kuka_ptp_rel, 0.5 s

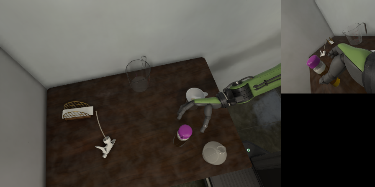R joints -27 37 102 -4 111, 437 -299 165, 64 65 -41, 70 -71 -4, 84, tips 15 -3 124, 21 96 125, 4 97 125, -12 97 122. Torso joints 805. Camera 644 -120 898, -5 -43 -90, -98 20 -5

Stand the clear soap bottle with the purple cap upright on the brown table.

PTP_REL {A1 6.56, A2 -10.90, A3 -3.14, A4 -2.71, A5 -9.55}
GRIP(72.9)
SET_thumb({thumb_x 0.0, thumb_y 6.4, thumb_z 0.1})
SET_index({index_x 0.0, index_y -5.0, index_z -0.4})
SET_middle({middle_x 0.1, middle_y -4.2, middle_z 0.0})
SET_ring({ring_x 0.1, ring_y -7.2, ring_z -0.1})
